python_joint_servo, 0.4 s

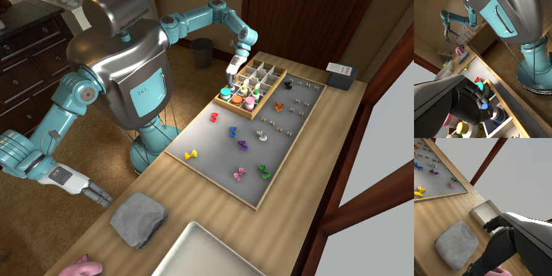R joints 12 64 47 122 81 -101 5, 417 -458 212, 0 0 -100, 99 17 0, 96, tips 15 -12 123, 21 106 124, 4 106 125. L joints 93 81 -81 112 120 -69 -65, 432 308 91, 0 0 -100, 0 100 0, 11, tips 15 -33 125, 21 -60 126, 4 -59 125. Torso joints 157. Base. Camera 850 -415 763, -39 45 -81, 81 58 -7
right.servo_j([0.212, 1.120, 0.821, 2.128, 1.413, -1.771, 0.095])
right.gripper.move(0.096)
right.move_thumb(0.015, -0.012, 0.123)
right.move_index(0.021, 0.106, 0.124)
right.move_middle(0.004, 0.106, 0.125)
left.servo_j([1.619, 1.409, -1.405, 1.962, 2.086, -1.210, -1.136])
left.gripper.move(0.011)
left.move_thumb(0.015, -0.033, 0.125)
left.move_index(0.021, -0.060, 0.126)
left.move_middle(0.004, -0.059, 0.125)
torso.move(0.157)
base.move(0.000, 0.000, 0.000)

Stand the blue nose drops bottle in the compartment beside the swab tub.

left.servo_j([1.619, 1.408, -1.405, 1.962, 2.087, -1.211, -1.136])
left.gripper.move(0.018)
left.move_thumb(0.015, -0.030, 0.125)
left.move_index(0.021, -0.064, 0.126)
left.move_middle(0.004, -0.062, 0.126)
